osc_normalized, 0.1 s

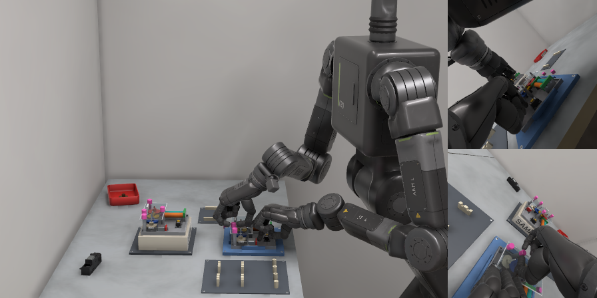R 334 -89 49, 5 -13 -99, 98 -17 7, 6, tips 18 31 104, 18 61 107, 6 45 63, -10 43 56, -22 42 51. L 265 -62 29, 51 -25 -82, -64 53 -56, 0, tips 21 -44 80, 18 -47 124, 6 -44 74, -10 -40 66, -22 -39 59. Base. Camera 614 1689 762, -14 -95 -27, -99 14 0

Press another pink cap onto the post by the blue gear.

[0.000, 0.000, 0.000, 0.000, 0.000, 0.000, 0.87, -0.001, -0.003, 0.011, 0.000, 0.000, 0.000, 0.000, -0.006, 0.013, 0.000, 0.000, 0.000, 0.000, 0.006, -0.005, 0.000, 0.000, 0.000, 0.000, 0.000, 0.000, 1.00, 0.000, 0.000, 0.000, 0.000, 0.000, 0.000, 0.000, 0.000, 0.000, 0.000, 0.000, 0.000, 0.000, 0.000, 0.000, 0.000, 0.000, 0.000]
